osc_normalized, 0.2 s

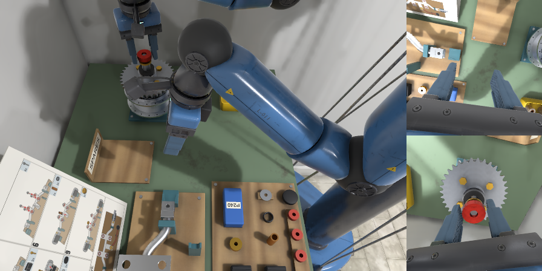R 587 22 199, 0 0 -100, 76 65 0, 42. L 419 229 211, 24 8 -97, 32 -95 0, 60. Base. Camera 273 512 676, 16 -54 -83, -94 -33 4

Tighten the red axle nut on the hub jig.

[0.000, 0.000, 0.000, -0.005, 0.002, 0.714, 0.11, 0.000, 0.000, 0.000, 0.000, 0.000, 0.000, -0.27, 0.000, 0.000, 0.000]
